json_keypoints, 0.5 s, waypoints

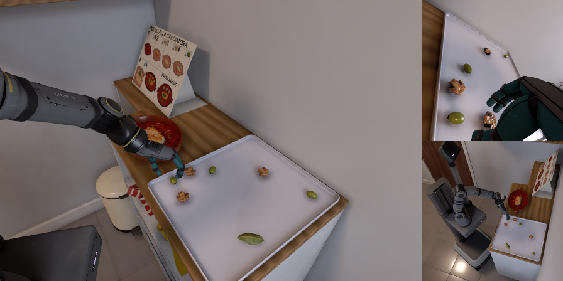R 367 261 69, 7 -1 -100, 95 -31 7, 39, tips 13 13 104, 18 65 106, 3 65 105. Base. Camera 395 -193 524, 15 77 -62, 98 -20 -1
{"arm": {"points": [359.5, 261.7, 188.9, 339.4, 269.7, 67.2, 395.5, 251.4, 71.1], "thumb": [12.8, 13.4, 104.3], "index": [17.7, 65.1, 105.6], "middle": [3.3, 65.3, 105.1]}, "base": [0.0, 0.0, 0.000]}

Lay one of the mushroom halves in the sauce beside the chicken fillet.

{"arm": {"points": [369.9, 211.3, 184.9, 353.4, 220.9, 62.9, 404.3, 191.7, 67.9], "thumb": [13.0, 13.3, 104.2], "index": [17.7, 65.0, 105.6], "middle": [3.3, 64.6, 105.6]}}
